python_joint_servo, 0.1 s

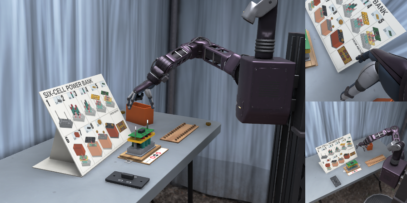R joints 118 59 -123 121 65 -54 62, 490 -191 134, -1 0 -100, 99 16 -1, 81, tips 13 -10 103, 20 89 104, 6 89 106, -8 34 55, -18 33 50. Torso joints 575. Base. Camera 386 1247 505, 4 -97 -23, -100 -5 3
arm.servo_j([2.058, 1.032, -2.150, 2.117, 1.128, -0.940, 1.091])
arm.gripper.move(0.081)
arm.move_thumb(0.013, -0.010, 0.103)
arm.move_index(0.020, 0.089, 0.104)
arm.move_middle(0.006, 0.089, 0.106)
arm.move_ring(-0.008, 0.034, 0.055)
arm.move_little(-0.018, 0.033, 0.050)
torso.move(0.575)
base.move(0.000, 0.000, 0.000)

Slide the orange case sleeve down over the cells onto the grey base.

arm.servo_j([2.037, 1.192, -2.131, 1.983, 1.366, -0.816, 0.534])
arm.move_thumb(0.013, -0.010, 0.104)
arm.move_ring(-0.009, 0.034, 0.055)
arm.move_little(-0.017, 0.033, 0.049)
